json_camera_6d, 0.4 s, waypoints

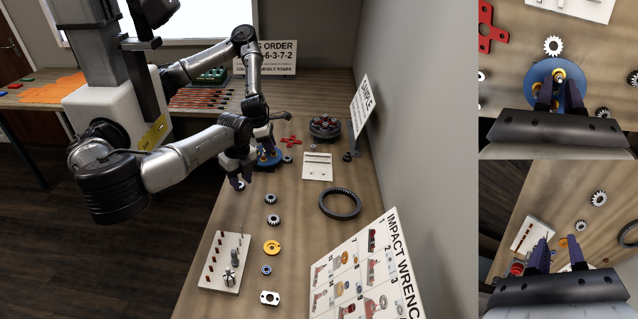R 3 59 823, 9 79 61, 82 -40 41, 32. L 120 -55 1106, 39 77 51, -20 61 -76, 22. Base. Camera 727, -8 -79 -61
{"right": {"position": [0.003, 0.059, 0.823], "rotation": [-0.565, -0.465, 0.682, 0.821, -0.402, 0.405], "gripper": 0.032}, "left": {"position": [0.120, -0.055, 1.106], "rotation": [0.896, -0.196, -0.398, -0.205, 0.613, -0.763], "gripper": 0.022}, "base": [0.000, 0.000, 0.000]}

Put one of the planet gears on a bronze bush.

{"right": {"position": [0.004, 0.059, 0.823], "rotation": [-0.565, -0.465, 0.682, 0.821, -0.403, 0.405], "gripper": 0.032}, "left": {"position": [0.172, -0.064, 1.103], "rotation": [0.989, -0.129, -0.077, 0.015, 0.597, -0.802], "gripper": 0.052}, "base": [0.000, 0.000, 0.000]}
